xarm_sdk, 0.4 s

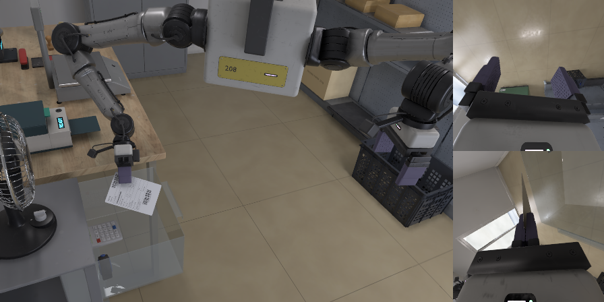R 317 -335 345, 72 27 -64, -60 -22 -77, 0. L 498 333 714, 1 0 -100, -96 -27 0, 94. Base. Camera 1142 47 1169, -79 -7 -61, -16 98 9
right.set_servo_cartesian([316.7, -335.3, 344.6, -129.7, 0.4, -69.5])
right.set_gripper_position(0)
left.set_servo_cartesian([497.6, 332.7, 714.5, -179.8, -0.3, -74.3])
left.set_gripper_position(850)
base.move(0.0, 0.0, 0.0)

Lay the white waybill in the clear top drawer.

right.set_servo_cartesian([316.4, -336.2, 344.8, -129.7, 0.3, -69.5])
left.set_servo_cartesian([497.7, 331.9, 714.3, -179.8, -0.2, -74.3])
base.move(6.7, 4.8, 3.9)
